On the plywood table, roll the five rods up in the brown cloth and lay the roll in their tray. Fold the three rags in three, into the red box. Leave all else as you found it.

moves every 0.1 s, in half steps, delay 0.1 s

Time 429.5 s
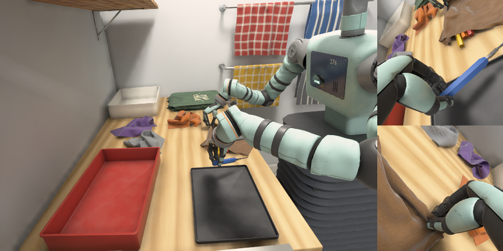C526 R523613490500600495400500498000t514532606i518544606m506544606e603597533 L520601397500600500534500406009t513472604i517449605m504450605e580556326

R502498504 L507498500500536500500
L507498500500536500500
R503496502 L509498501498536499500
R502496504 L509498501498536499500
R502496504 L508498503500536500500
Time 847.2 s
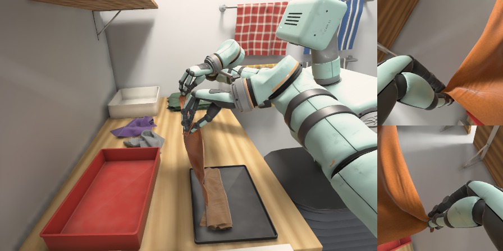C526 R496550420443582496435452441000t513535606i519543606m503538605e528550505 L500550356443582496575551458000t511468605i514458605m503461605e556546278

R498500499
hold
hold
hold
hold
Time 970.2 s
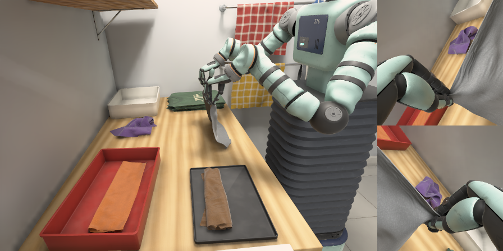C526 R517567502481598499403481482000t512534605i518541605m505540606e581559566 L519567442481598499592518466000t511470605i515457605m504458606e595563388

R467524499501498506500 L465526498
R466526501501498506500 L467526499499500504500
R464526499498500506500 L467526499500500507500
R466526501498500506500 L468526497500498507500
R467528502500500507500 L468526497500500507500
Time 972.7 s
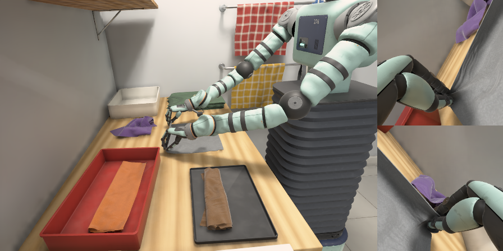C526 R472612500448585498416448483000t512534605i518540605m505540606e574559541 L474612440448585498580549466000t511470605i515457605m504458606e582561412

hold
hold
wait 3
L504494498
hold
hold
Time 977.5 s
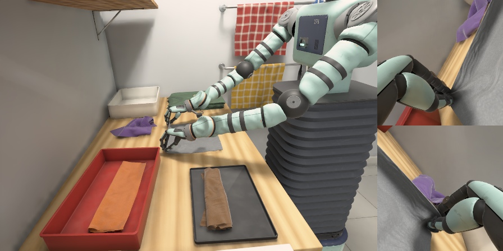C526 R471612501447585498417447483000t513534605i519543605m504543605e573559540 L474612440447584498580550466001t512469605i517456606m503455605e581561413

R497496501501500503500t500489500i499511500m500510500 L497496498i501488500
R499496502t500495500i500504500m500505500 L498496496i501493500m500497500
R501496503t500499500 L499496497501500503500i500498500
hold
hold
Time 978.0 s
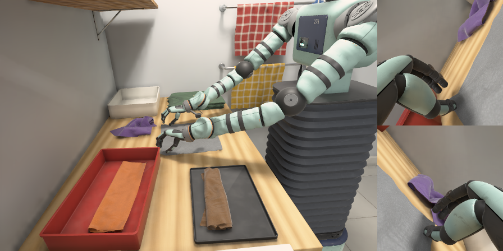C526 R470612501446584498418446483023t513522604i518557606m504556605e573558539 L472612439446584498579551466022t513478605i518443605m503443605e580559414

hold
R503496499
hold
R499492502499500502500 L500494500
R496490502501500503500 L496490499499500502500
R493488503499500504500 L492486497499500504500
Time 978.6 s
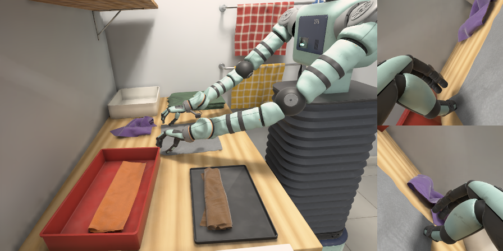C526 R469612501445584498418446483022t513522605i518557606m504556605e572558538 L472612439445584498579551466023t513478605i518443605m503443605e580559415

R491484503499500504500 L491484496
R492482504 L493482495
R497480505 L497480493
R500478507 L500478493
R502476508501500498500 L503478492499500497500
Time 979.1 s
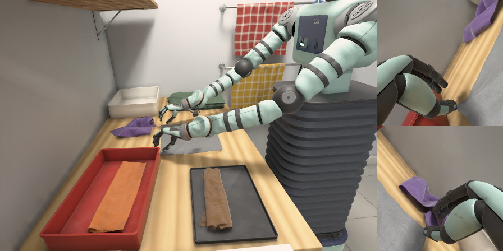C526 R466609502443582497419444483022t513522605i518557606m504556605e571557538 L469609438444583498578552466023t513478605i518443605m503443605e578557414

R504476505499500497500 L505478493
R505478506499500497500 L505478493499500497500
R505478506499500497500 L506478495
R504478508501500496500 L505478496502500497500
R504482505 L503484495
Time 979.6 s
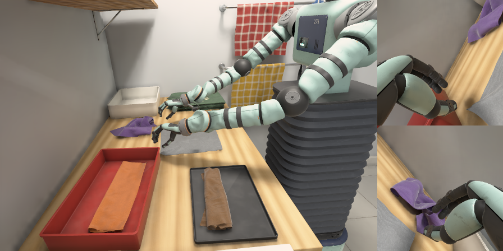C526 R467604504445584498418446483022t513522605i518557606m504556605e571556544 L469604436446584497579550466023t513478605i518443605m503443605e579557407

R503486502 L504488498499500497500
hold
hold
R502496501
L503496499
hold
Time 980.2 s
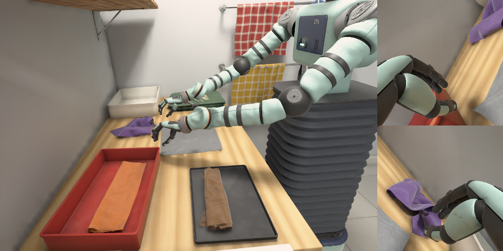C526 R467602505447585498417447483022t513522605i518557606m504556605e571556547 L470602435448585498580549466023t513478605i518443605m503443605e578556404

hold
R517492504499502494500t500495500i500505500m500505500 L516494499502496497500t500505500i500495500m500496500
R530488509499504487500 L531490497504490488500
R543486512498504482500e506494543 L546484497505486482500t500504500
R554486513499506477500e507492546 L554484496506484480500
R557484513500506476500 L557484498508482478500m500499500e527518485
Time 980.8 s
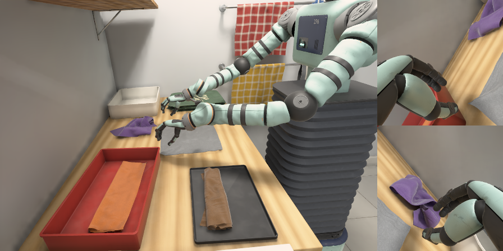C526 R474600507456590498411456486031t512517605i518562606m504561605e573555556 L477600434457590497587541474031t513483605i518439605m503439605e585561400

R557486513498506474500 L557484495507480476500
R556486514499506473500 L555486494507480476500
R556486514499506473500 L557486495507482476500
R556484514498506474500 L557486495507482476500
R554486513500506476500 L554486496507482476500
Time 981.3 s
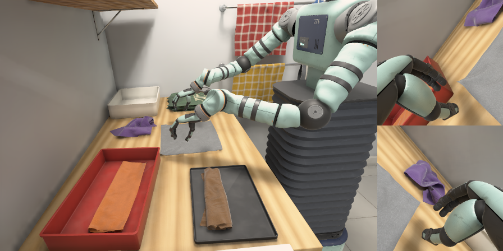C526 R489597510476597499403476491032t512517605i518562606m504561605e577556563 L492597433476597497597524492032t513483605i518438605m503438605e591565399

R544488511499506480500 L544488496505486482500
R530490509500504486500 L531492497504490488500
R515494503 L516494499500494493500
hold
hold
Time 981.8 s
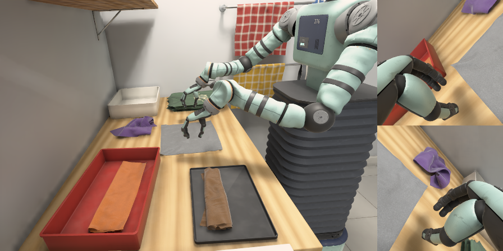C526 R499595513491600500401491495032t512517605i518562606m504561605e579557567 L502595432490600499599510504032t513483605i518438605m503438605e595568401

hold
R503496499
hold
L502496501
L501498503
L502498501
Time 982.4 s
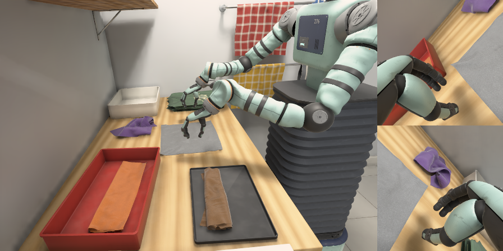C526 R499595513491600500401491495032t512517605i518562606m504561605e579557567 L502595433491600499599509504032t513483605i518438605m503438605e595568401

hold
hold
R504504498499500497500 L507504505501498498500
R508514496 L512514511502498497500
R510522492499500497500 L516522516501498496500
R511528491501498496500 L518526520500498493500
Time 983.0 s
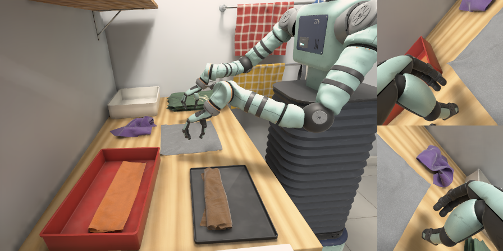C526 R500598512493600500400493495032t512517605i518562606m504561605e580557566 L504598434492600500600508505032t513483605i518438605m503438605e596569402

R512530489500498493500 L518528520500498493500
R514530490500498493500 L518530520502498494500
R514530490501498496500 L519530518502496494500
R511530491501498496500 L517530517499496494500
R509532494e497502493 L514534515501498496500
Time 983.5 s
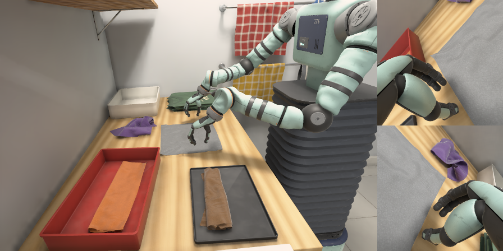C526 R503607509499600500400499493032t512517605i518562606m504561605e581560563 L509607440499600500600501508032t513483605i518438605m503438605e598571407

R505534496 L509534508
R504528498 L505526503
R503518499 L503518499e497496493
R503508499 L503508499
hold
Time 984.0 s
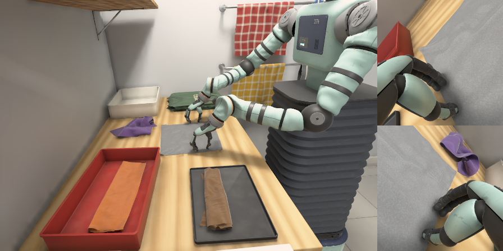C526 R504615509500600500400500493032t512517605i518562606m504561605e581561562 L510615441500600501600500508032t513483605i518438605m503438605e599572408

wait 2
L501498498
R500498500 L501500498
R500500500 L502500501
R503500499 L502500501
R503500499 L503500499
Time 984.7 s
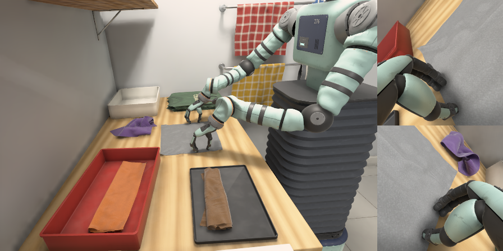C526 R504615509499600500400499493032t512517605i518562606m504561605e581561561 L510616441500600501600500508032t513483605i518438605m503438605e599572408

hold
hold
R503498499499500497500 L500500500
hold
R502498501500500500500
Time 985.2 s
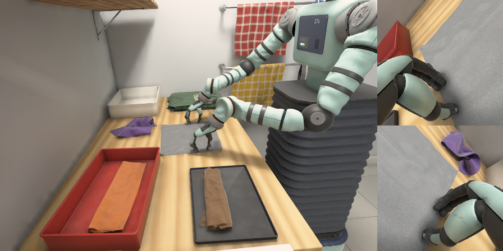C526 R504616509500600500400500493032t512517605i518562606m504561605e581561561 L510616441500600501600500508032t513483605i518438605m503438605e599572408

Rt500506500i500494500m500495500 Lt500494500i500505500m500505500
R501500498
R501502498t500506500i500494500m500495500 L503502499i500505500
Rt500505500i500493500m500495500 Lt500495500i500505500m500505500
Rt500505500i500493500m500495500 Lt500495500i500505500
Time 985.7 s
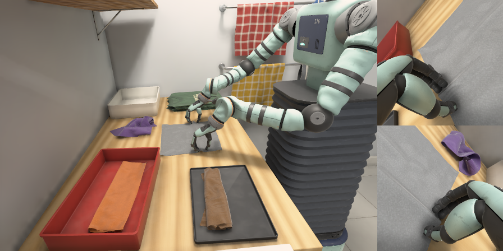C526 R504616508500600500400500493021t513523605i518557606m504556605e581561561 L510616441500600501600500508023t513479605i518443605m503443605e599572408

Rt500504500i500493500m500495500 Lt500495500i500505500m500504500
Rt500505500i500493499m500495500 Lt500494500i500506500m500505500
R502502501t500505500i500493499m500495500 Lt500494500i500506500
Rt500505500i500493500m500495500 Lt500493499i500506499m500505500
Rt500506500i500495500m500495500 Lt500493499i500506499m500505500
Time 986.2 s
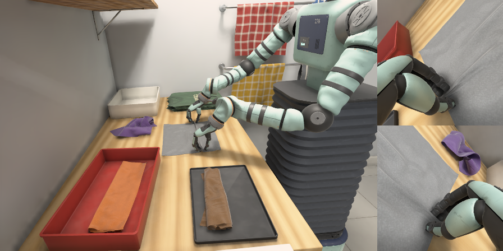C526 R504616509500600500400500493006t513529605i518547605m504548605e581561561 L510616442500600501600499508010t512474605i518452606m503450605e599572408

Rt500506500i500493499m500495500 Lt500493499i500505500m500505500
Rt500507500i500493498m500495500 Li500504500m500505500
Rt500502499m500494500 Lt500499500i500505499m500505500
R502502501t500504498i499496498 Li500506499m500505500
Rt501514496i498493497m500496498 Lm500506500
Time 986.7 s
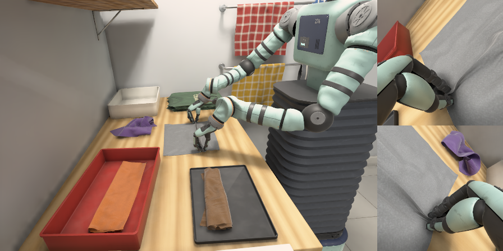C526 R504616508500600500400500493000t512530606i519542606m503542606e581561561 L510616441500600501600500508001t512471605i518457606m503457606e599572408

Rt502521494i498490496m500496497 Lt500497499i500504499m500503499
Rt502526491i498488494m500495496 Lt501489497i499504498
L503502499t502482495i499508497m501504497
R500500500i498487494 Lt502479492i498510495m501506496
R500500500t503522492
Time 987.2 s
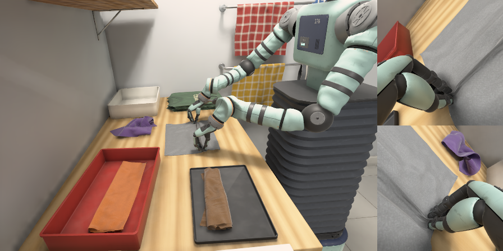C526 R504616508500600500400500493000t511533606i519542605m502542606e581561561 L510616441500600501600500508000t512469605i518458605m504459605e599572408

R502502501m502493497 Li499512495m500506497
Lt504482493
L504502498
hold
hold
L501504498
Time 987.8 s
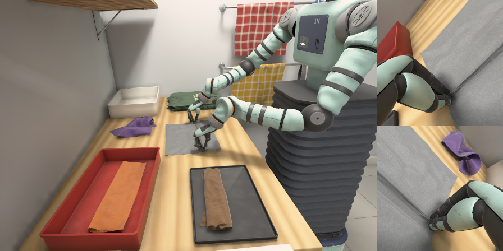C526 R504616509500600500400500493000t510533606i514543605m503542606e581561561 L510616442500600501600500508000t510469605i514458605m503460605e599572408

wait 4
L503502499
hold
hold
hold
R503492499 L501492498
R500480500501498503500 L501480498499500502500
R498464499499498504500 L500464500499500504500
R500454500499498504500 L500454500498500506500
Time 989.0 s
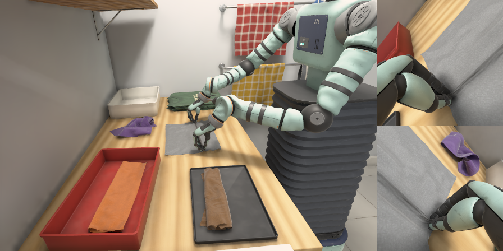C526 R504614508500600500400500492000t510533606i514543605m503542606e581561562 L510614442500600501600500508000t510469605i514458605m503459605e599572408

R500450500501498506500 L500452500
R498450499501498506500 L498452499499498504500
R497452498499500504500 L496452499498498506500
R496454499499500504500 L496452499498500506500
R494454498499498504500 L496452499499500504500e484490489
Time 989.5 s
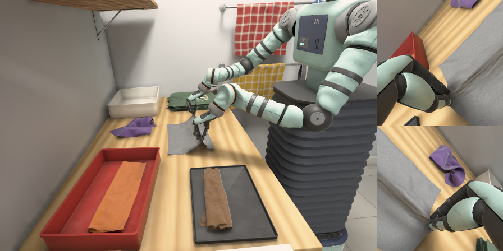C526 R503601508495600500401495491000t510533606i514543605m503542606e580559564 L509601441495600499599505509000t510469605i514458605m503459605e599572408

R494452498498500506500 L493454500499500504500e480488486
R494452498500500507500 L492454497498500506500
R494452498500500507500 L494452498500500507500
R493452500500500507500e487484505 L494454501501500506500
R493452500501500506500 L493454500499500504500
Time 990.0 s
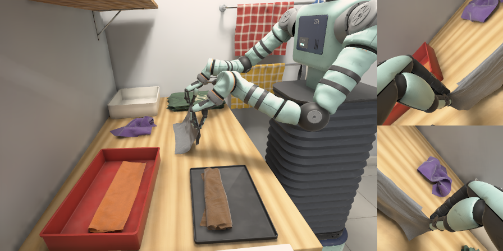C526 R500589508489599499401489491000t510533606i514543605m503542606e578556566 L506589441489599499599511509000t510469605i514458605m503459605e595570407

R494454498499500504500 L493454500498500506500
R496454499498500506500 L493454500500500507500
R496452499500502507500 L492452497500502507500
R497452498501502506500 L492452497498502506500
R498454499501502506500 L492454497498502506500
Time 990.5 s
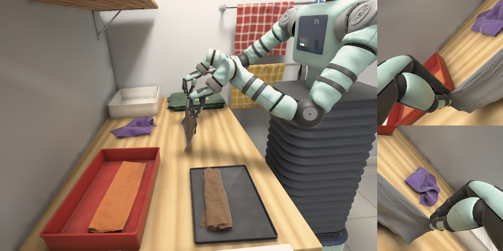C526 R498576508483599499402483491000t510533606i514543605m503542606e575553567 L503576441484599499598517508000t510469605i514458605m503460605e591568408

R498454499500502507500 L493454500500502507500e481484496
R498452499498504506500 L493452500500502507500
R498452499498504506500 L492454497499504504500
R499454497500502507500 L493454500499504504500
R501456498501502506500 L493454500500502507500
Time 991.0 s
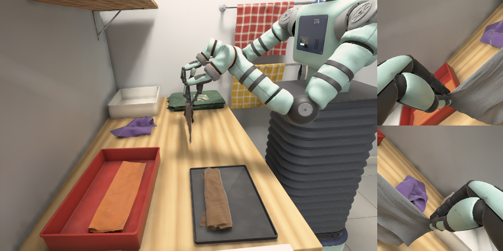C526 R497564508478597498403478494000t510533606i514543605m503542606e572550566 L501564441478598498597522505000t510469605i514458605m503460605e587564408

R500464500499502504500 L496462499501502506500
R500474500501502503500e490488500 L498476499501502503500
L498486499
R503494499 L501492498499500502500
hold
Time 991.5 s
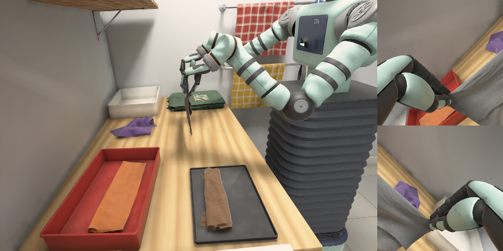C526 R496556508474597499403474496000t510533606i514543605m503542606e570548565 L499556441475597499597525504000t510469605i514458605m503460605e583562409

L503498499
hold
hold
hold
hold
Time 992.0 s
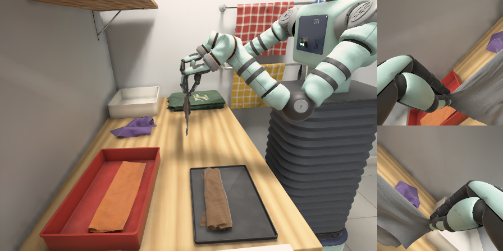C526 R496556508474597499403474496000t510533606i514543605m503542606e570548565 L499556441474597498597526504000t510469605i514458605m503460605e584562409

hold
hold
hold
hold
hold
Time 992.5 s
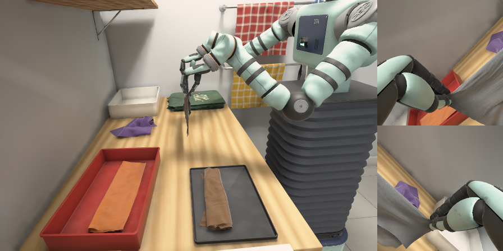C526 R496556508474597499403474496000t510533606i514543605m503542606e570548565 L499556441474597498597526504000t510469605i514458605m503460605e584562409

hold
hold
hold
B500502500
B502509500
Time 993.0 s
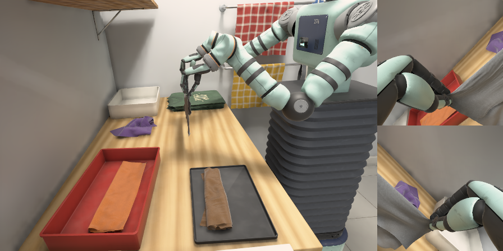C526 R496556508474597499403474496000t510533606i514543605m503542606e570548565 L499556441474597498597526504000t510469605i514458605m503460605e584562409

B506519499
B510529499
B513539499
B515547498
B517553498
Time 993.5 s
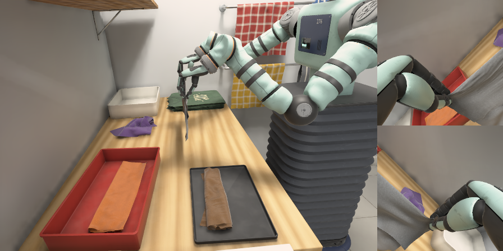C526 R493556496474597499403474496000t510533606i514543605m503542606e567548552 L495556429474597498597526503000t510469605i514458605m503460605e580562395

B518558498
B519561498
B520561498
R501496498 B519560498
B518557498
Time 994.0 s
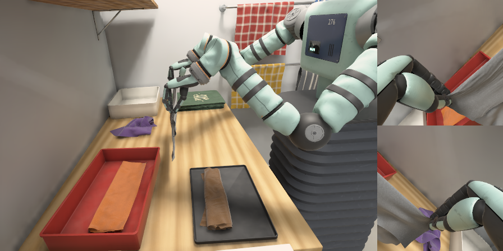C526 R484556464474597500403474497000t510533606i514543605m503542606e559548521 L486556397474597499597526503000t510469605i514458605m503460605e571562364

B517552499
R505496503499500502500 B515545499
B512537499
B508528499
B505517499
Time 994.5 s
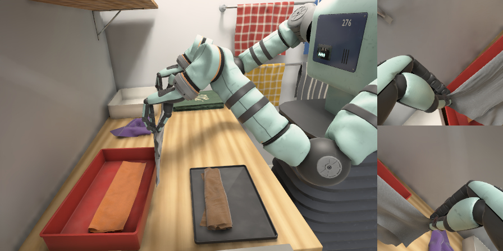C526 R476556436474597500403474497000t510533606i514543605m503542606e552548494 L478556369474597499597526502000t510469605i514458605m503460605e563562337

hold
hold
hold
hold
hold
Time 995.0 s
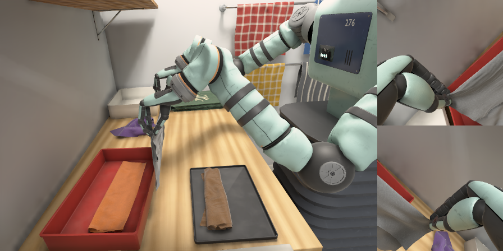C526 R476556433474597499404474498000t510533606i514543605m503542606e551548489 L477556367474597499597526502000t510469605i514458605m503460605e561562332

hold
hold
hold
hold
hold
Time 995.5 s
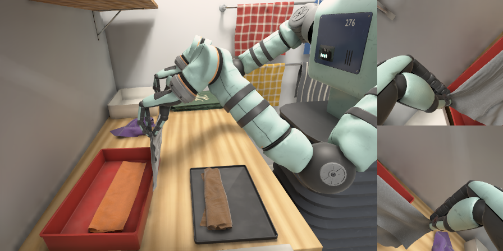C526 R476556433474597500403474497000t510533606i514543605m503542606e551548489 L477556366474597499597526502000t510469605i514458605m503460605e561562332

hold
hold
hold
R503494499e496504499 L503494499e494504501
Re492508497 Le491510503
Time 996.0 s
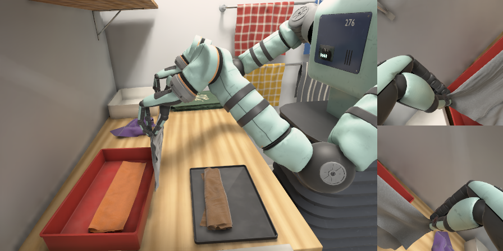C526 R476556433474597499403474497000t510533606i514543605m503542606e551548489 L477556366474597499597526502000t510469605i514458605m503460605e561562332

Re490514498 Le488514506
Re488516496 Le484518509
Re483520496 Le482522512
R503494499e482524495 L503494499e478526514
Re477526494 Le474528516
